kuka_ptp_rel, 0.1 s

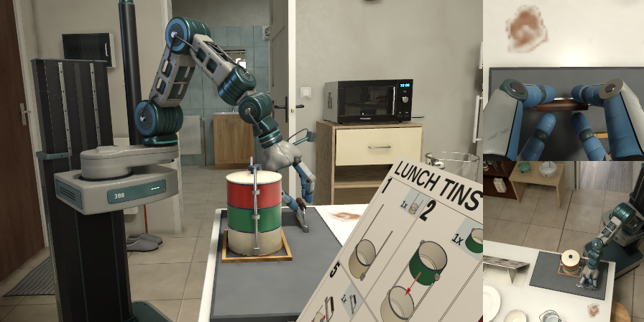R joints -72 60 25 115 -12 17 103, 540 312 77, 33 26 -91, 11 -96 -24, 36, tips 0 -27 158, 28 0 158, 0 28 158, -29 0 157. Torso joints 525. Camera 1129 -414 349, -73 66 -18, 67 74 -3

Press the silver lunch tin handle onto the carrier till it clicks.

PTP_REL {A1 0.06, A2 -0.02, A3 0.20, A4 -0.05, A5 -0.03, A6 -0.12, A7 -0.05}
GRIP(15.7)
SET_thumb({thumb_x 0.0, thumb_y 4.4, thumb_z 0.1})
SET_index({index_x -4.5, index_y 0.0, index_z 0.1})
SET_middle({middle_x 0.0, middle_y -4.5, middle_z 0.1})
SET_ring({ring_x 4.1, ring_y 0.0, ring_z 0.1})
